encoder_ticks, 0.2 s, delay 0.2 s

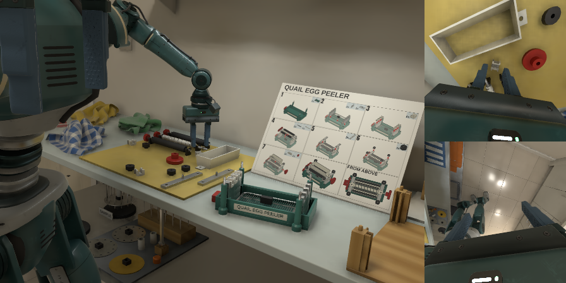R joints 12 116 13 117 -55 99 -150, 303 -373 1243, 0 0 -100, 0 -100 0, 110. L joints 46 104 -82 99 95 -54 -69, 251 582 910, 0 0 -100, -89 -46 0, 33. Torso joints 475. Base. Camera 481 -707 1304, -14 95 -28, 99 16 4
2182,3368,2198,3377,1419,3179,342,110,2574,3235,1113,3174,3133,1431,1263,33,475,0,0,2048

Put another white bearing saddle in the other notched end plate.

2182,3368,2198,3377,1419,3179,342,110,2560,3211,1094,3161,3122,1465,1272,33,475,0,0,2048
